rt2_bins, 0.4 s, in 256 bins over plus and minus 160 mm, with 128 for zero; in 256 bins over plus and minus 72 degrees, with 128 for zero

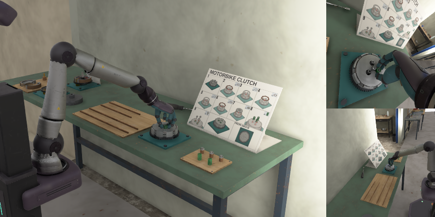R 562 -144 66, 2 -2 -100, 82 -58 3, 17, tips 15 31 124, 23 64 126, 7 62 126, -10 43 56, -22 42 51. Base. Camera -635 -1314 787, 66 66 -36, 70 -71 0

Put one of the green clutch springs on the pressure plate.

0 128 128 142 128 128 128 201 128 127 128 128 128 128 128 129 128 128 127 129 128 128 129 128 128 128
